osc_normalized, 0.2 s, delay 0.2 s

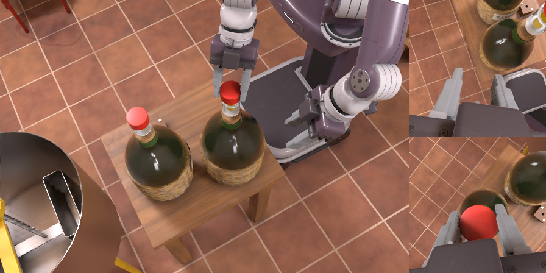R 415 244 425, 32 38 -87, 78 -63 1, 48. L 344 395 421, 44 -21 -87, -45 -89 -1, 41. Base. Camera 624 669 1219, -13 -40 -91, -89 44 -7

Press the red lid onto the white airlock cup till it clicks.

[-0.001, 0.002, -0.033, 0.000, 0.000, 0.000, 0.11, 0.000, 0.000, 0.000, 0.000, 0.000, 0.000, 0.13, 0.000, 0.000, 0.000]
